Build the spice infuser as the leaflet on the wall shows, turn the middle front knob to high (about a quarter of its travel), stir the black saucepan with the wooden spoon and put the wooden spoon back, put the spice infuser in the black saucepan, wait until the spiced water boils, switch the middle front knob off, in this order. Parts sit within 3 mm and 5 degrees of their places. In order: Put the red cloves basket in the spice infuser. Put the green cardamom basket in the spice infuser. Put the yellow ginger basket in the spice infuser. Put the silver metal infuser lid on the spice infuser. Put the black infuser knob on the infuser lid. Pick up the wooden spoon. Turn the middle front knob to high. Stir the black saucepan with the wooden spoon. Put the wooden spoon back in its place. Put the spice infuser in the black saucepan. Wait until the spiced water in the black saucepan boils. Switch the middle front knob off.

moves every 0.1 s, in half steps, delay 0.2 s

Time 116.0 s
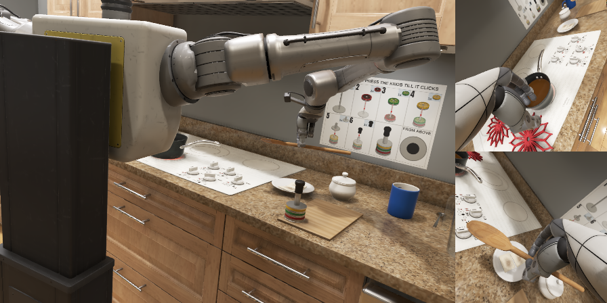C514 R570563534500600500516500599000t518539622i519561624m507549568r489547560e586482430 L417554610500600500404500473032t515473634i525425635m507425635r488425632e318492558

Rt498506498 B503473419
Rt498506498 B503474421
Rt498506498 B503475425
Rt498506497 B503476430
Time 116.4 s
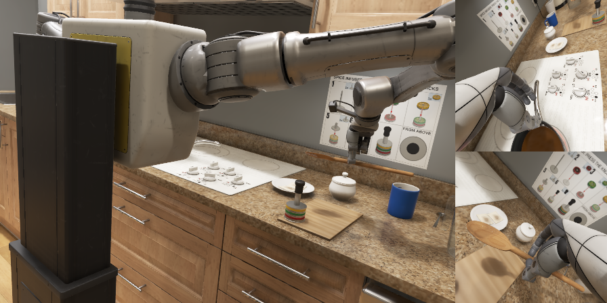C514 R597563494500600500539500592000t518539622i519561624m507549568r489547560e588482389 L466554604500600500400500497032t515473634i525425635m507425635r488425632e358492577

Rt498506497 B502478435
Rt498506498 B502481442
Rt498507498 B502484451
Rt498507498 B502487460
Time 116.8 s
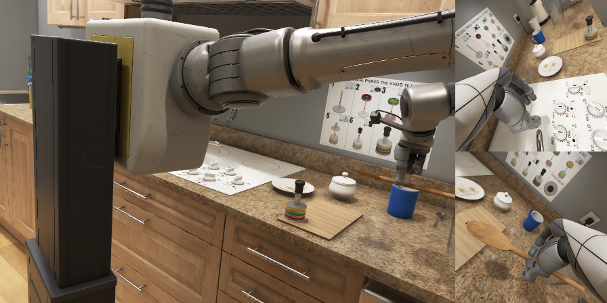C514 R611563456500600501556500583000t518539621i519561624m507549568r489547560e581482355 L504554590500600500401500517032t515473634i525425635m507425635r488425632e393492585

Rt498506498 B502490470
Rt498506497 B501494481
Rt498506497 B500497492
Rt498506497
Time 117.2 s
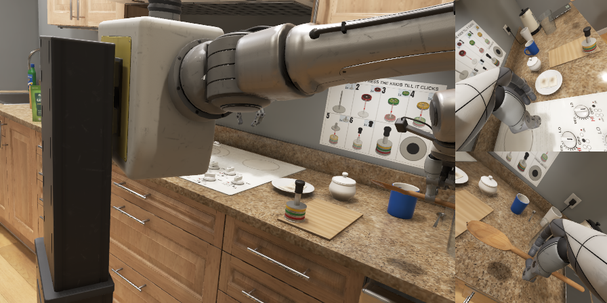C514 R615563438500600501564499577000t518539622i519561624m507549568r489547560e576482340 L522554581500600501403500526032t515473634i525425635m507425635r488425632e410492587

Rt498506498
Rt498506498
Rt498507498
Rt498507498
